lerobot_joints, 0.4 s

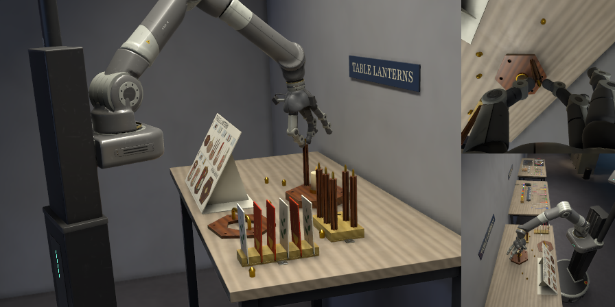R joints -15 40 -27 96 15 48 -53, 682 -41 192, 16 1 -99, 95 28 15, 13, tips 0 -18 174, 30 101 173, 0 18 178, -30 101 173. Torso joints 852. Base. Camera -483 -1592 614, 48 85 -23, 86 -50 -6
{"j1.pos": -15.4, "j2.pos": 39.9, "j3.pos": -26.6, "j4.pos": 95.6, "j5.pos": 14.8, "j6.pos": 48.3, "j7.pos": -53.3, "grip.pos": 9, "thumb_x.pos": 0.0, "thumb_y.pos": -18.1, "thumb_z.pos": 174.4, "index_x.pos": 30.3, "index_y.pos": 100.8, "index_z.pos": 173.2, "middle_x.pos": 0.0, "middle_y.pos": 18.2, "middle_z.pos": 177.7, "ring_x.pos": -30.3, "ring_y.pos": 100.5, "ring_z.pos": 173.2, "t1.pos": 851.6, "forward.pos": 0.0, "left.pos": 0.0, "turn_left.pos": 0.0}

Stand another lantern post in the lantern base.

{"j1.pos": -15.6, "j2.pos": 38.7, "j3.pos": -27.1, "j4.pos": 95.5, "j5.pos": 13.5, "j6.pos": 49.8, "j7.pos": -53.2, "grip.pos": 11, "thumb_x.pos": 0.0, "thumb_y.pos": -20.7, "thumb_z.pos": 175.1, "index_x.pos": 30.3, "index_y.pos": 123.5, "index_z.pos": 158.0, "middle_x.pos": 0.0, "middle_y.pos": 19.3, "middle_z.pos": 178.1, "ring_x.pos": -30.3, "ring_y.pos": 123.8, "ring_z.pos": 157.9, "t1.pos": 851.7, "forward.pos": 0.0, "left.pos": 0.0, "turn_left.pos": 0.0}
